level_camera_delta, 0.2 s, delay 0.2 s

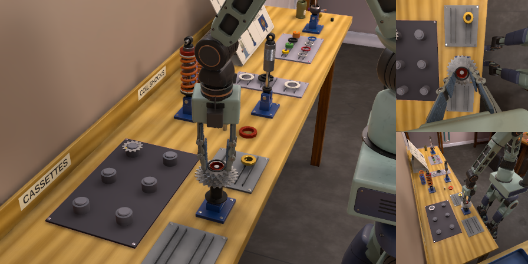R 38 667 964, 2 99 12, 99 0 -11, 40. Base. Camera 806, 0 53 85, 100 0 0

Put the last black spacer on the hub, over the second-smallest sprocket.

R501502504495500501496 B500500500
